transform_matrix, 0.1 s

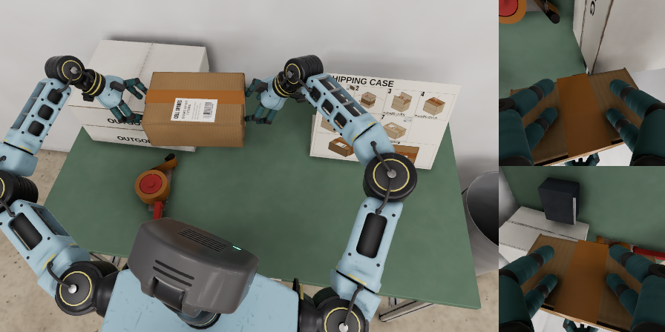R 605 -22 315, 17 54 -83, -96 -9 -26, 57, tips 19 -37 131, 19 37 131, -19 37 131, -19 -37 131. L 576 298 314, 26 -50 -83, 96 9 25, 58, tips 19 37 131, 19 -37 131, -19 -37 131, -19 37 131. Base. Camera -20 -103 1062, 50 8 -86, 12 -99 -2
right matrix: 0.217 -0.962 0.169 0.605 -0.838 -0.094 0.538 -0.022 -0.501 -0.258 -0.826 0.315; gripper: 0.057; thumb: 0.019 -0.037 0.131; index: 0.019 0.037 0.131; middle: -0.019 0.037 0.131; ring: -0.019 -0.037 0.131
left matrix: 0.049 0.964 0.260 0.576 0.860 0.091 -0.501 0.298 -0.507 0.249 -0.825 0.314; gripper: 0.058; thumb: 0.019 0.037 0.131; index: 0.019 -0.037 0.131; middle: -0.019 -0.037 0.131; ring: -0.019 0.037 0.131
base: 0.000 0.000 0.000

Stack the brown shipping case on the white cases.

right matrix: 0.210 -0.963 0.170 0.603 -0.833 -0.085 0.547 -0.013 -0.512 -0.256 -0.820 0.316; gripper: 0.058; middle: -0.019 0.034 0.131; ring: -0.019 -0.039 0.131
left matrix: 0.060 0.963 0.262 0.576 0.855 0.085 -0.512 0.290 -0.515 0.255 -0.818 0.316; thumb: 0.019 0.038 0.131; middle: -0.019 -0.036 0.131; ring: -0.019 0.035 0.131
base: 0.003 0.005 -0.002
